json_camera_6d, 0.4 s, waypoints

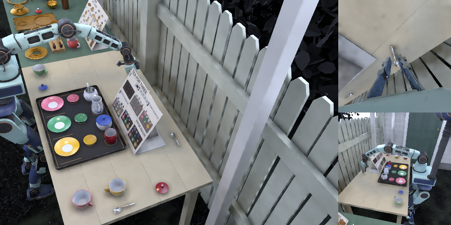R -203 -185 2126, 21 70 69, 3 -71 71, 25. Base. Camera 1443, 9 -71 -70
{"arm": {"position": [-0.203, -0.185, 2.126], "rotation": [-0.977, 0.128, 0.170, 0.030, -0.707, 0.706], "gripper": 0.025}, "base": [0.000, 0.000, 0.000]}

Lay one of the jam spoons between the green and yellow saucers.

{"arm": {"position": [-0.194, -0.157, 2.150], "rotation": [-0.978, 0.122, 0.171, 0.038, -0.698, 0.715], "gripper": 0.017}, "base": [0.000, 0.000, 0.000]}
